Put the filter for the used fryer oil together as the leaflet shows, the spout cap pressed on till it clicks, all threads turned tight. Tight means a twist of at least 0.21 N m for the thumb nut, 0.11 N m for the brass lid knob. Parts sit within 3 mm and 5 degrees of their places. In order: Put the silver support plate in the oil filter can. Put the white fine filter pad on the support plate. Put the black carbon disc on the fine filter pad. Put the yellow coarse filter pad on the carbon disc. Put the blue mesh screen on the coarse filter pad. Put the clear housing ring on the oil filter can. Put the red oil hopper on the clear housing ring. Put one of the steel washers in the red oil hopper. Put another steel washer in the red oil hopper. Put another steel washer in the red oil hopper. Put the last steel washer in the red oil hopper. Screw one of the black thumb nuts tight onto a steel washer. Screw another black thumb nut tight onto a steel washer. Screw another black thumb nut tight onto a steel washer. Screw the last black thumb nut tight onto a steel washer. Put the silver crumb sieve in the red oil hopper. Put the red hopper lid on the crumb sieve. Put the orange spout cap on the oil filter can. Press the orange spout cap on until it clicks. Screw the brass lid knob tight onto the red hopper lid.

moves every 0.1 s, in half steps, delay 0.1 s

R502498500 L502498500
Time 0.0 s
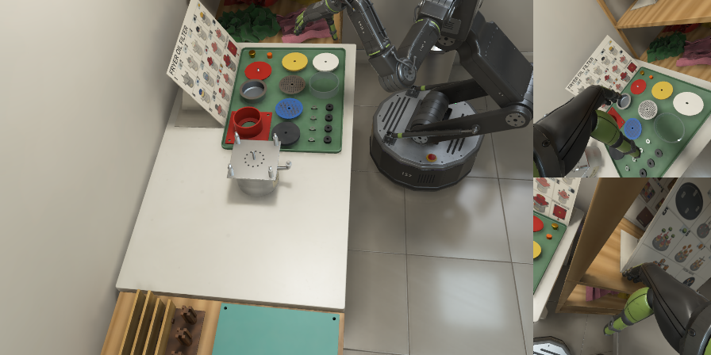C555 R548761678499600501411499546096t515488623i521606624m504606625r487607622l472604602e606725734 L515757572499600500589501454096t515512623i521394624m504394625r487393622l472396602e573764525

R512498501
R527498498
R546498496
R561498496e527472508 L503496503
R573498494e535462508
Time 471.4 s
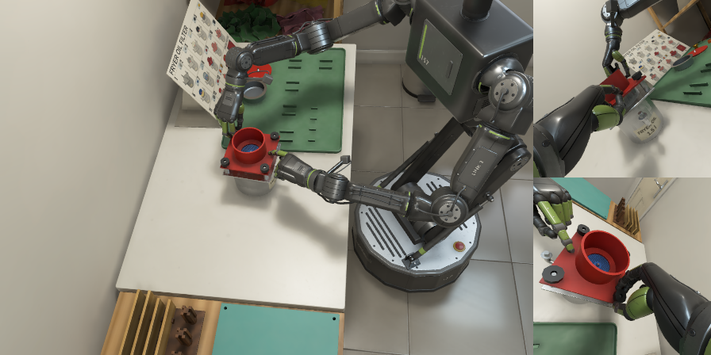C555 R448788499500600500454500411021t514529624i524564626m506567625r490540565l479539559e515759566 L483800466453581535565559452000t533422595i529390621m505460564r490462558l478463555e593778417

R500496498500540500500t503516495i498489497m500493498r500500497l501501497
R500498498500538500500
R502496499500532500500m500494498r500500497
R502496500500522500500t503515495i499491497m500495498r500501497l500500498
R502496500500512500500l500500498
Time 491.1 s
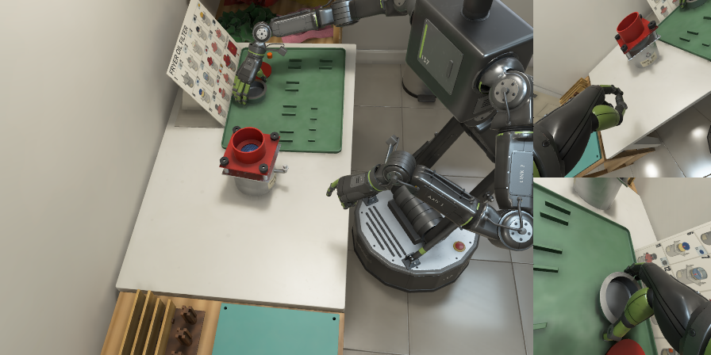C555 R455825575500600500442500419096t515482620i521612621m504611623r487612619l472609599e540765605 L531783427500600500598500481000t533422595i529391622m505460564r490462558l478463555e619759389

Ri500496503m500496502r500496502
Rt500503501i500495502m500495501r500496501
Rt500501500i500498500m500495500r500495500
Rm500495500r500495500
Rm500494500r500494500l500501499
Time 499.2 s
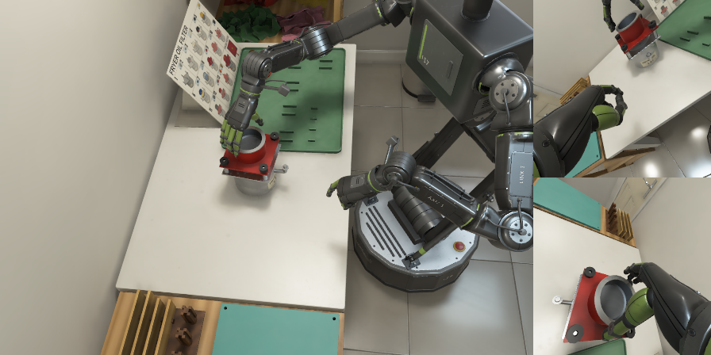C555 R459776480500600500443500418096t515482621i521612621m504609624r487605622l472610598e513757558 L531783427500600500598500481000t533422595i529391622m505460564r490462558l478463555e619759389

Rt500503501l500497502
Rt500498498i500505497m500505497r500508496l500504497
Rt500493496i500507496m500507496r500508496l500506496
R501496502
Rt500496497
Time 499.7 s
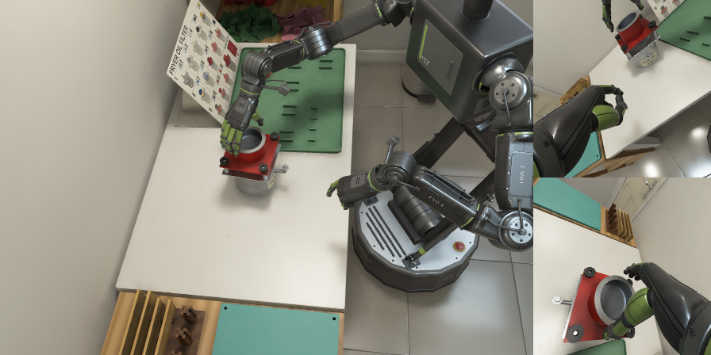C555 R459776480500600500443500418096t515483620i521611621m504612622r487613618l472611598e513757558 L531783427500600500598500481000t533422595i529391622m505460564r490462558l478463555e619759389

Rt500499499
hold
hold
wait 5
R502484500
R502472500
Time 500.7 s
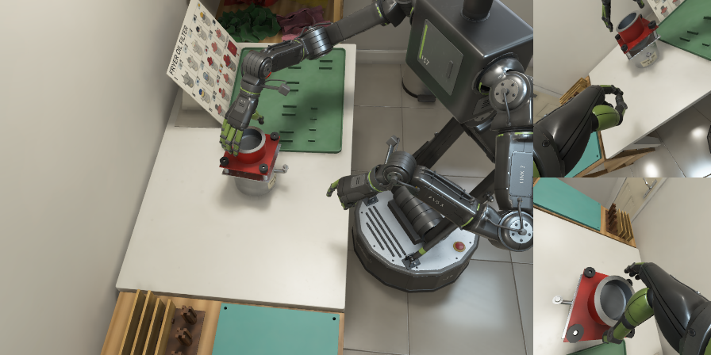C555 R459775480500600500443500418096t515479618i521614619m504615620r487615617l472613596e513756558 L531783427500600500598500481000t533422595i529391622m505460564r490462558l478463555e619759389

R502472500
R501480502
hold
R501496502
hold
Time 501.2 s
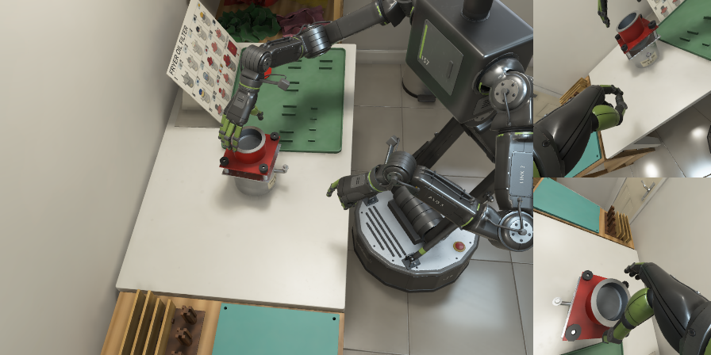C555 R459770480500600500443500418096t515479618i521614619m504615620r487615617l472613596e512754557 L531783427500600500598500481000t533422595i529391622m505460564r490462558l478463555e619759389

hold
Ri499500500m500499500
Rt500502501i498498501m500481501r500492502l500498501
Rt500505503i496495503m500450491r500459500l501479510
Rt500508505i495493504m501438469r501434479l505444504
Rt500507504i496493503m502451456r503438453l507431476
Rm502477465r504466454l506450455
Rm501493483r502491473l504481462
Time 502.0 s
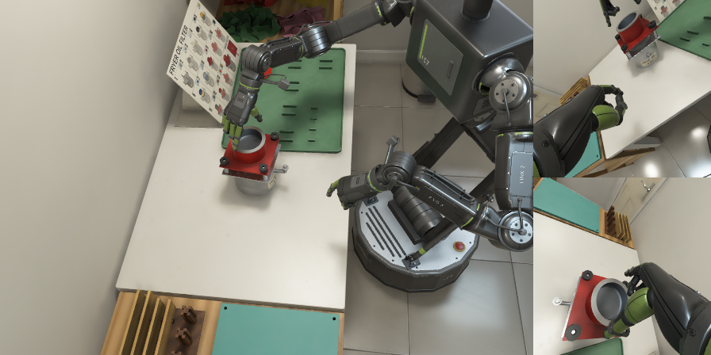C555 R459771480500600500443500418079t515485622i516607623m505551593r488549597l475557600e512754557 L531783427500600500598500481000t533422595i529391622m505460564r490462558l478463555e619759389

Rm501498494l500499481
Rr500500495l500501495
R502498511t500512502i500488501r500500496l501501497
R502500527500504500500l501500499
R500504551500510500500t500513501i500489500
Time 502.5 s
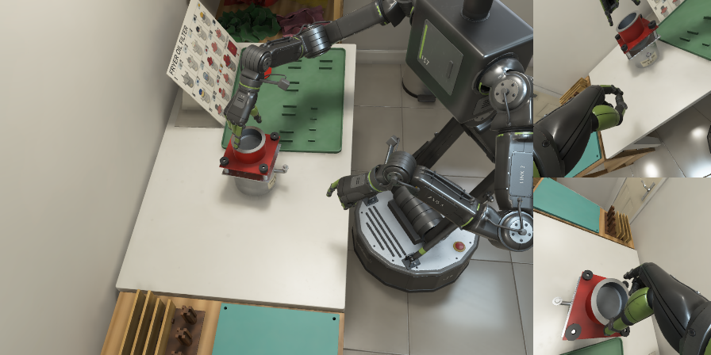C555 R459771481500600500443500418067t515490624i515601625m506544575r490540567l478539560e512754558 L531783427500600500598500481000t533422595i529391622m505460564r490462558l478463555e619759389

R501508574500512500500t500509497i500492490
R501512595498516500500t500509491i500490485
R500514613498520500500t500511484i500490483
R502516626500522500500t501510485i501490490
R501518628502522499500t501512490i501490496
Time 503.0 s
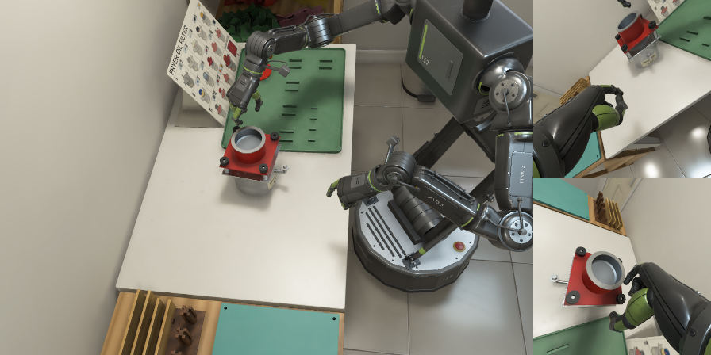C555 R459774502499600499433499426037t516510617i516579612m506544575r490540566l479539560e517759575 L531783427500600500598500481000t533422595i529391622m505460564r490462558l478463555e619759389

R501518630500522498500t501512495
R499518629500522500500i501495500
R501518630502522500500t500502499i500496500
R501518628500522500500t500499500
R499518627500522500500t500499500
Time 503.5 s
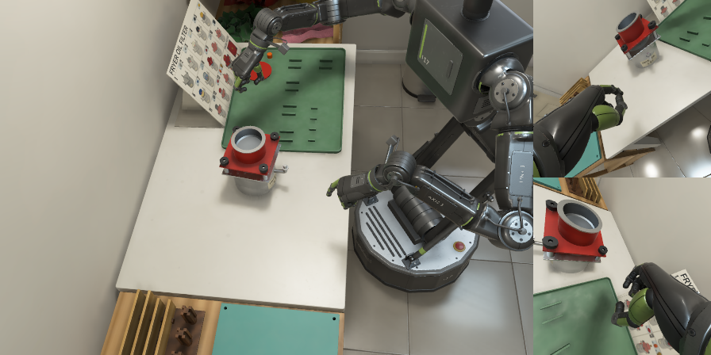C555 R458779538500600500418500442017t517525606i517569608m506544575r490540566l479539560e530758601 L531783427500600500598500481000t533422595i529391622m505460564r490462558l478463555e619759389

R499518629502522499500t501503500
R499520629502522499500t500501500i500498499m500500499
R500526625500522500500t500503499i500496498m500500497r500500497l500500498
R501534621500522500500t500501500i500499500m500500499r500500499l500500499
R501544619500522500500i500502501m500500501l500500501
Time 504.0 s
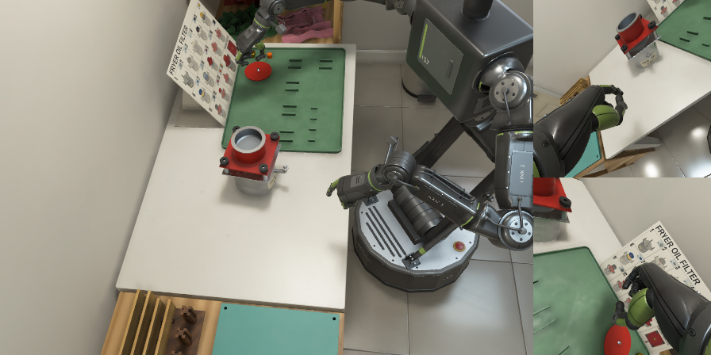C555 R458786574500600499408500461014t517525606i518565607m506544573r490540566l479539559e546749620 L531783427500600500598500481000t533422595i529391622m505460564r490462558l478463555e619759389

R500560613502522500500t500501501r500500501l500500501
R501576601502522500500
R501590584502522500500
R502596560502522500500
R502588535502518500500
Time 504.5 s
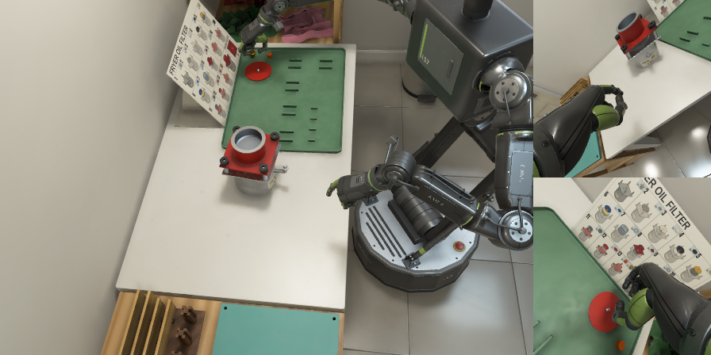C555 R457805603500600499402500481013t517527607i518567608m506544574r490540566l479539560e555752623 L531783427500600500598500481000t533422595i529391622m505460564r490462558l478463555e619759389

R502572517500514500500
R503550505500510500500
R502524500
R502506499501502502500
R502500499
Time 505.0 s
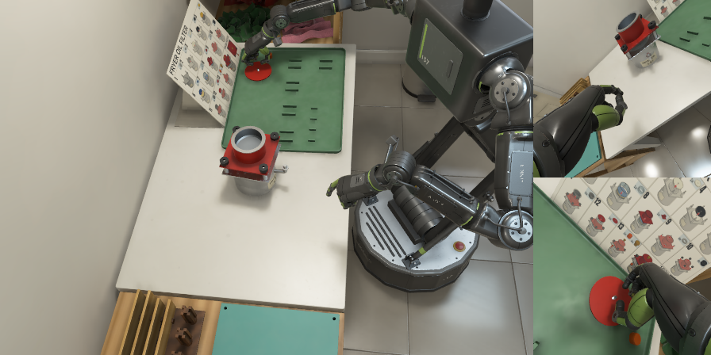C555 R457822608501600499400501492013t517527607i518567608m506544574r490540566l478539560e556761618 L531783427500600500598500481000t533422595i529391622m505460564r490462558l478463555e619759389

hold
hold
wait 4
R502496499
R503496497
hold
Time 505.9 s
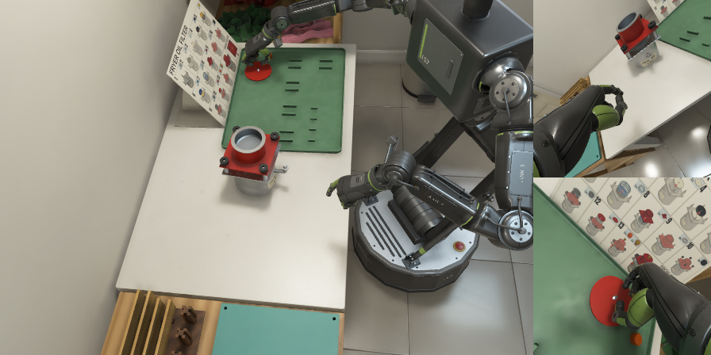C555 R457823608500600500400500493013t517527607i518567608m506544574r490540566l478539560e556761618 L531783427500600500598500481000t533422595i529391622m505460564r490462558l478463555e619759389

hold
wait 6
R500510502
R498524501
R500528502
R502522500
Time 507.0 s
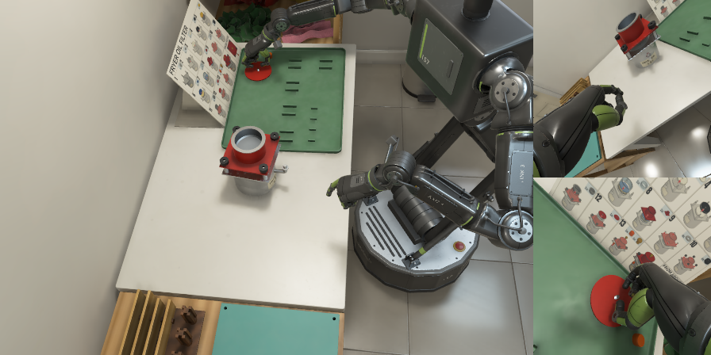C555 R457826608500600499400500493013t517527607i518567608m506544574r490540566l478539560e555762617 L531783427500600500598500481000t533422595i529391622m505460564r490462558l478463555e619759389

R502510499
hold
hold
Rt500505500i500495500
hold
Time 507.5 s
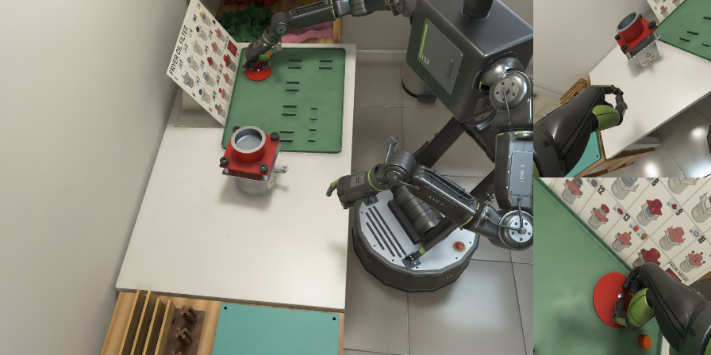C555 R457829608500600500400500493013t517527607i518567608m506544574r490540566l478539560e555764616 L531783427500600500598500481000t533422595i529391622m505460564r490462558l478463555e619759389

Ri501495500
R502498500t501502500i501495500
Ri501495500
Rt500501500i500495500
R502496499t500502500i500495500
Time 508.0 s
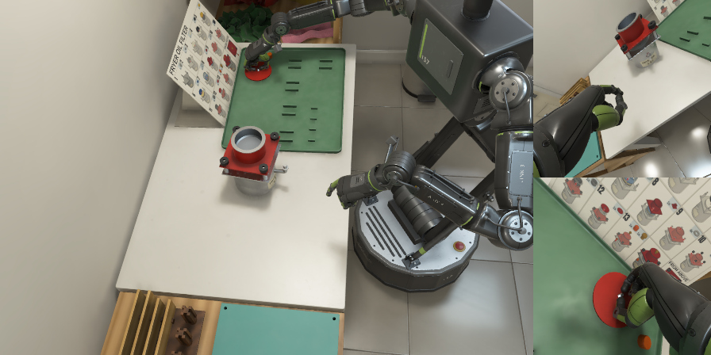C555 R457829608500600500400500493003t518533607i519559608m506544574r490540566l478539560e555764616 L531783427500600500598500481000t533422595i529391622m505460564r490462558l478463555e619759389

Rt500503500i501495500
Rt500504500i501495500
Ri501495499
Rt500501498i500498498m500500499
Rt501504496i501495496m500500497r500501498l500501498
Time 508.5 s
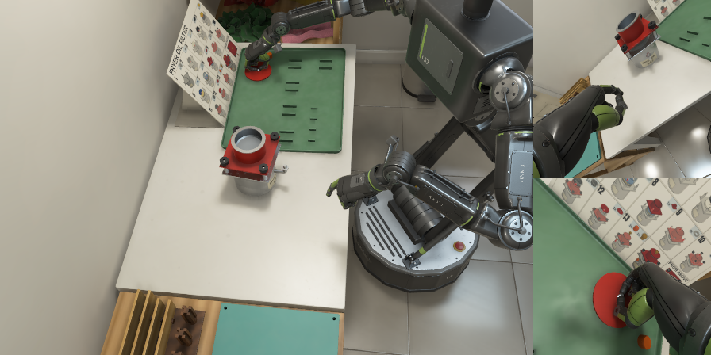C555 R457829608500600500400500493000t517535607i519554609m507544574r490540566l478539560e555764616 L531783427500600500598500481000t533422595i529391622m505460564r490462558l478463555e619759389

Rt501507495i501493495r500500497l501500497
Ri501494496m500500497l501501497
Rt501508497i501493496m500500497r500500497l501501498
Rm500500497r500500497l501500498
Rm500500497l500500498
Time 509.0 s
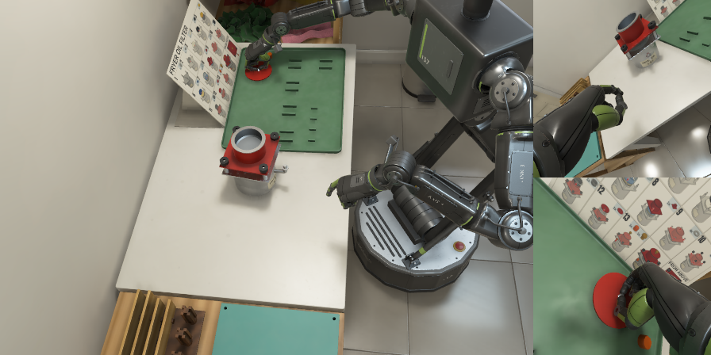C555 R457829608500600500400500493000t518536606i519553608m507544570r490540562l479540556e555764616 L531783427500600500598500481000t533422595i529391622m505460564r490462558l478463555e619759389

R502494500m500500497r500500497l500500498
R502480499
R502460499i502492496m500500497r500501497l500501498
R501438494
R502420484m500500497l500501498
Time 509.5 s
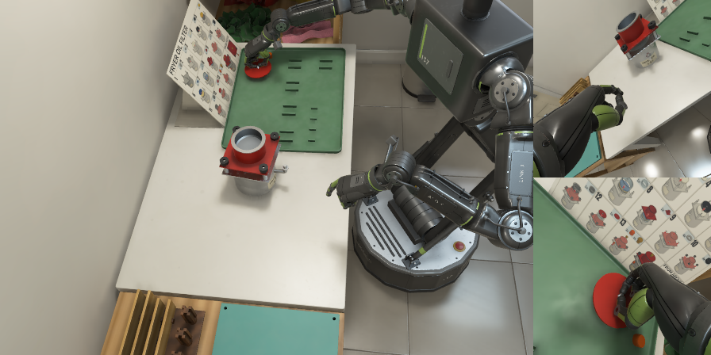C555 R457824608500600500400500493000t518536606i520553608m507544566r490541558l479541553e556762617 L531783427500600500598500481000t533422595i529391622m505460564r490462558l478463555e619759389

R502404466m500501498r499501499l500501498
R502398447500498498500e489458520
R503402425
R503412408i499492495r500501499
R504426394
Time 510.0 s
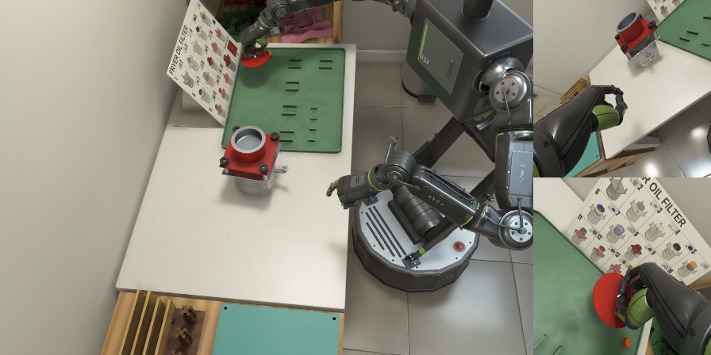C555 R457799594500600500400500492000t518536606i522553608m507545563r490542557l478542551e554753622 L531783427500600500598500481000t533422595i529391622m505460564r490462558l478463555e619759389

R503440388
R505452382
R504458378
R504462378
R504464378
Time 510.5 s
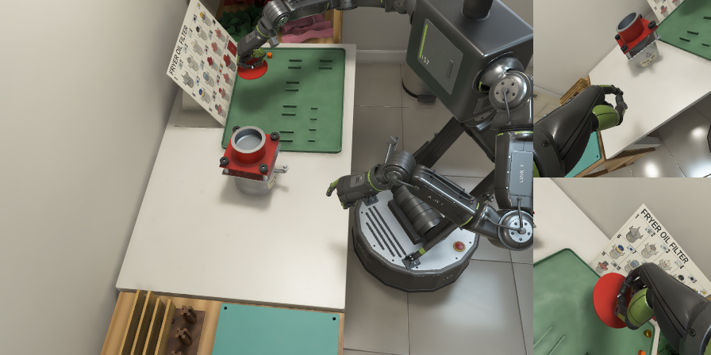C555 R457785563500600500400500492000t518536606i520553608m507545563r490542556l478542551e541755614 L531783427500600500598500481000t533422595i529391622m505460564r490462558l478463555e619759389

R504464378
R502464375
R502464375
R504466378
R504466378
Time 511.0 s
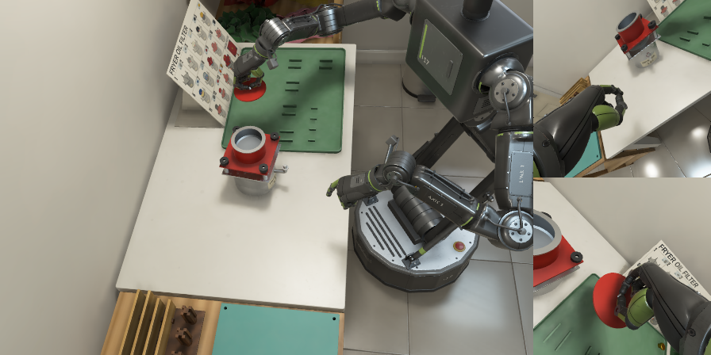C555 R458776529500600500400500492000t518536606i520553608m507545563r490542556l478542551e525761589 L531783427500600500598500481000t533422595i529391622m505460564r490462558l478463555e619759389

R502464377498498500500
R501466379
R503468380
R504476386
R504490396
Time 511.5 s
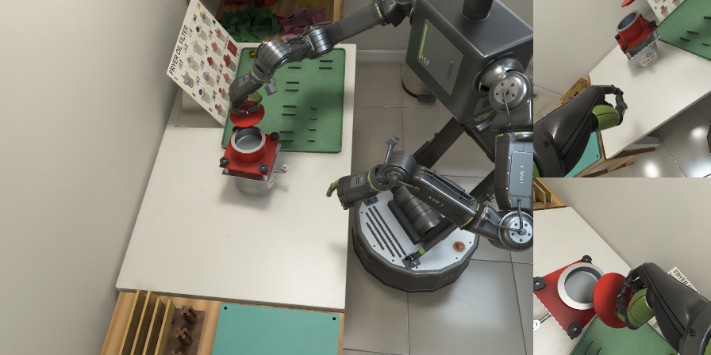C555 R458767495501600500400501491000t518536606i520553608m507545563r490542556l478542551e514758560 L531783427500600500598500481000t533422595i529391622m505460564r490462558l478463555e619759389

R502514429
R502530466
R502526490
R500512502
R501504504
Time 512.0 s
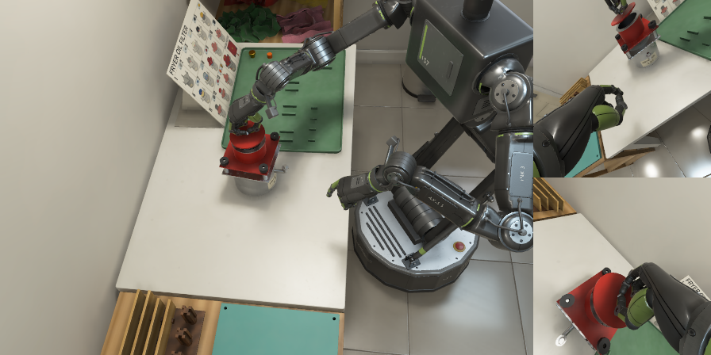C555 R458771481500600500400500491000t518536606i520553608m507545563r490542556l478542551e514757546 L531783427500600500598500481000t533422595i529391622m505460564r490462558l478463555e619759389

hold
Rt502507497i501492494r500501500
R501498502
hold
hold
hold
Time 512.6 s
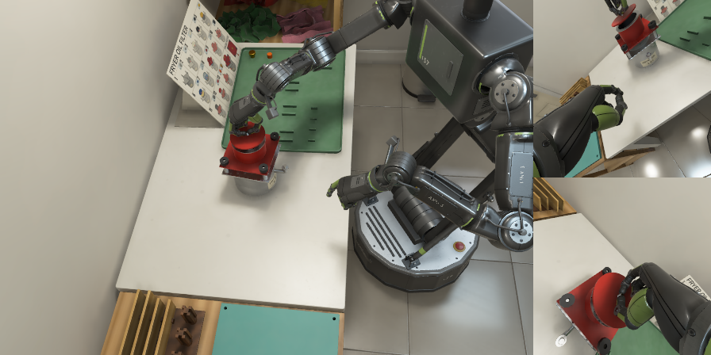C555 R458772481500600500400500491000t518536606i520553608m507545563r490543556l478542551e515757546 L531783427500600500598500481000t533422595i529391622m505460564r490462558l478463555e619759389

hold
hold
R499498504
hold
R501498504
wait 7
R503504505504500509500
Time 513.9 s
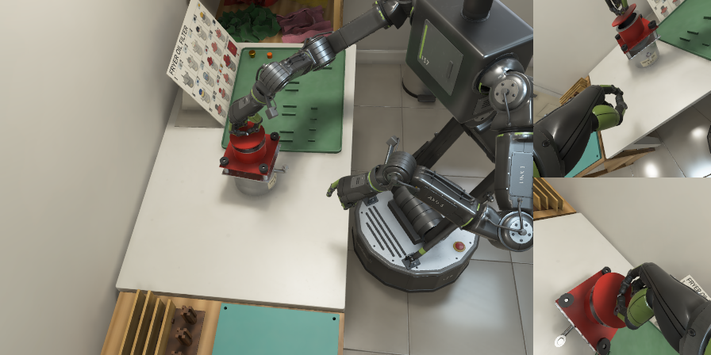C555 R458772481500600500400500491000t518536606i521553608m507545563r490543556l478542551e515757546 L531783427500600500598500481000t533422595i529391622m505460564r490462558l478463555e619759389

R503510505507500516500
R503512505
R501510502501500504500
R501508502
R501506502
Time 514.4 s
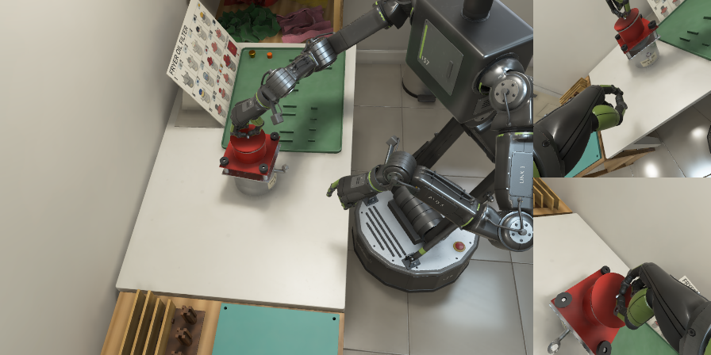C555 R458775482493600503401493491000t518535607i521553608m507545563r490543556l478542551e516760548 L531783427500600500598500481000t533422595i529391622m505460564r490462558l478463555e619759389

R501506502
R501506502
R501504502
hold
hold
Rt501504499i500496498
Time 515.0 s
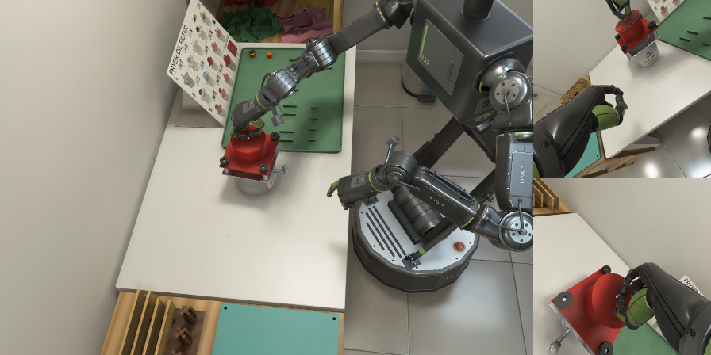C555 R458776482492600503401493491000t518535606i521553608m507545563r490543556l478542551e516760548 L531783427500600500598500481000t533422595i529391622m505460564r490462558l478463555e619759389

Rt500500501i500499500
Rt500498500i500502500
Rt500495501i500505500
Rt499490500i499514500m500499503r500499502l500499501
Rt499490500i498513500m500500506r500500504l501497503
Rt499497499i498508500m500500506r500498506l500499504
Ri498502500m500500506r500499503l500499503
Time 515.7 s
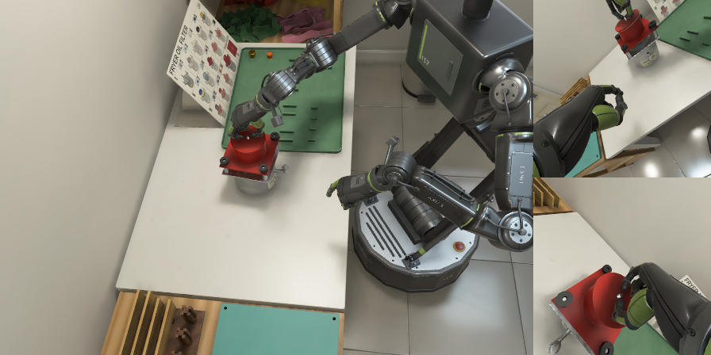C555 R458777482493600503401493491012t518527607i520564608m507544566r490542558l478541552e516760548 L531783427500600500598500481000t533422595i529391622m505460564r490462558l478463555e619759389

Rm500499505r500500502l500499505
Rt500501500m500499504r500500502
Rl501500504
Rr500500502l501500502
Rr500500502
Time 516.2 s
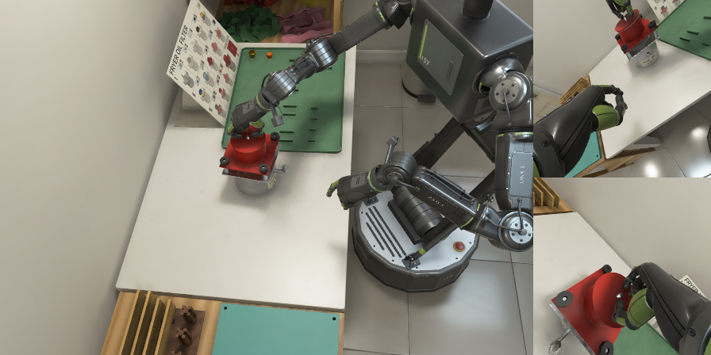C555 R458777482493600503401493491012t517528606i518566608m507543574r490541563l479539559e516760548 L531783427500600500598500481000t533422595i529391622m505460564r490462558l478463555e619759389

R501492502
R501482502r500499501
R501468502r500499501e488482497
R501460502
R501460502
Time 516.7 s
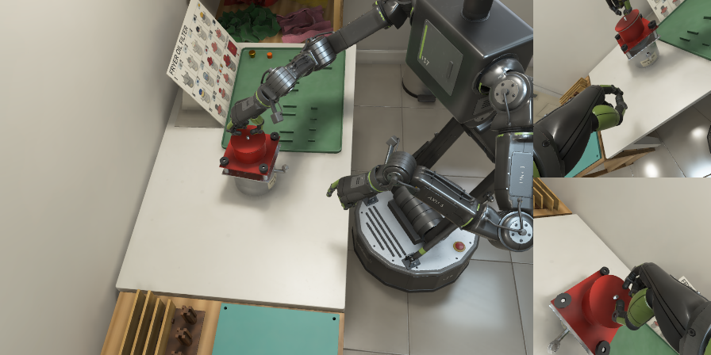C555 R458773482492600503401493491012t517528606i518566608m507543574r490541565l479539559e515759548 L531783427500600500598500481000t533422595i529391622m505460564r490462558l478463555e619759389

R501468502
R501480502
hold
R501496502
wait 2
Rt500499501i499501502m499500501
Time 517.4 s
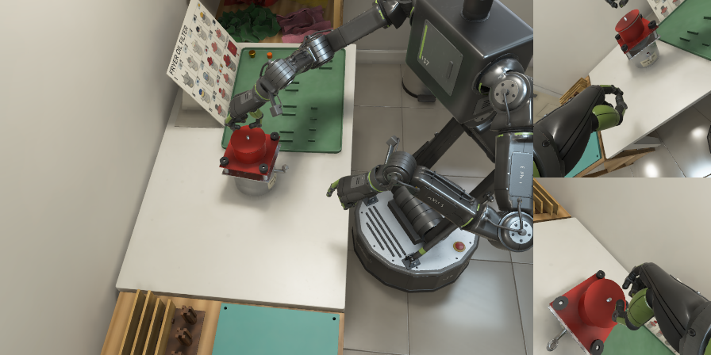C555 R458767482493600503401493491012t517528606i518566608m507543574r490540566l479539559e513756547 L531783427500600500598500481000t533422595i529391622m505460564r490462558l478463555e619759389

Rt501494508i499509511m499501512
Rt501482517i500524517m498512533
Rt500469516i504533513m498542547
Rt498469509i506526506m500555539
Rt498478501i506512501m502545518
Rt498490498i504504499m502527502
